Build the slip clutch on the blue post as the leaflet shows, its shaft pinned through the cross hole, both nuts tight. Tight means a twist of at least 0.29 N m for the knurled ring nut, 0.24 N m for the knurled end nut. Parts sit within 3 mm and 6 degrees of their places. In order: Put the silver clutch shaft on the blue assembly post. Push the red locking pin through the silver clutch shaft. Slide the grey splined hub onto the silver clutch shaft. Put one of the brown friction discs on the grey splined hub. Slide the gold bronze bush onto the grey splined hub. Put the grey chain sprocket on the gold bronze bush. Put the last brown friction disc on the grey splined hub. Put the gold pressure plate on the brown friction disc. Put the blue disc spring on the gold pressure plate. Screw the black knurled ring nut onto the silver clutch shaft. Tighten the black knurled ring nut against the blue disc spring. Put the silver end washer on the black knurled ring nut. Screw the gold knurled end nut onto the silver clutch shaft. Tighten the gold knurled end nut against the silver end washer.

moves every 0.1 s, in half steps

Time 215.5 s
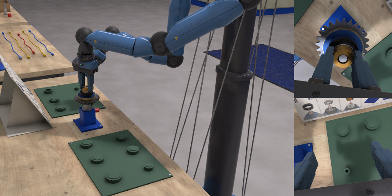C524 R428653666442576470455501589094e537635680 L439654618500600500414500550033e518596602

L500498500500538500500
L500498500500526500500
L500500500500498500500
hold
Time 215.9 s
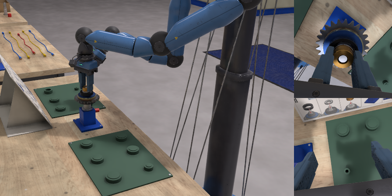C524 R428653666442576470455501589094e537635680 L439654618500600500420500560033e517596602

hold
hold
hold
L500500500500490500500
L500500500500482500500
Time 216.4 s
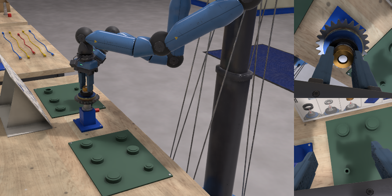C524 R428653666442576470455501589094e537635680 L439654618500600500416500555033e517596602

L500500500500488500500
L500500500500496500521
hold
hold
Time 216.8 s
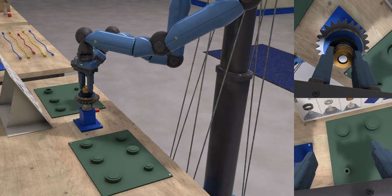C524 R428653666442576470455501589094e537635680 L439654618500600500414500552039e517596602

hold
hold
hold
L502496499
L507476495499502503500
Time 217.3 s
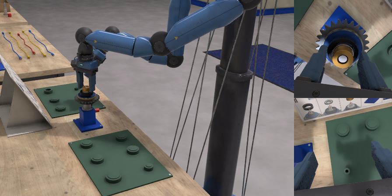C524 R428653666442576470455501589094e537635680 L439654618500600500414500552054e518596602

L514462486499506507500
L528472472497514514500
L541490458494522522500
L551498450491526525500
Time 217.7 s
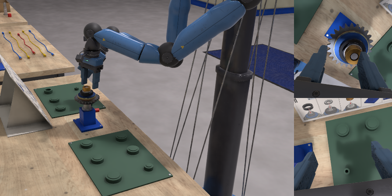C524 R427653666442576470455501589094e537635680 L443648613492600498419494558054e528609599

L556498441485532532500
L560498433480538536500
L566500428472538537500
L567504430467534537540
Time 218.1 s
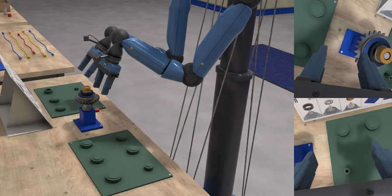C524 R428653666442576470455501589094e537635680 L458648598462592490442485580054e553626593

L566512433466530533500
L559520438467524526500
L546522449471518520500
L531520464478512515500
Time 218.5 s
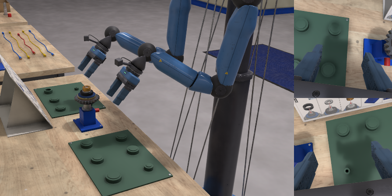C524 R428653666442576470455501589094e537635680 L471652585441578479461496592077e579634588

L515512483488506507500
hold
L500500500
hold
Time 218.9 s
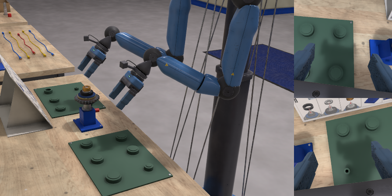C524 R428653666442576470455501589094e537635680 L473653583438575476464500593094e584635587

hold
hold
hold
hold
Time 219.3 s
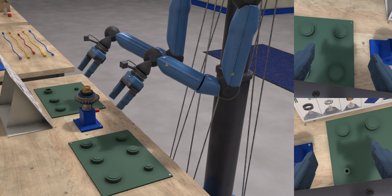C524 R428653666442576470455501589094e537635680 L473653583438575476464500593094e584635587

hold
hold
hold
hold
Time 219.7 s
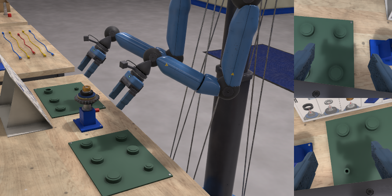C524 R428653666442576470455501589094e537635680 L473653583438575476464500593094e584635587

hold
hold
hold
hold
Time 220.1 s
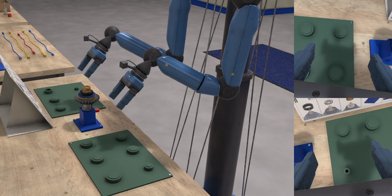C524 R428653666442576470455501589094e537635680 L473653583438575476464500593094e584635587

done
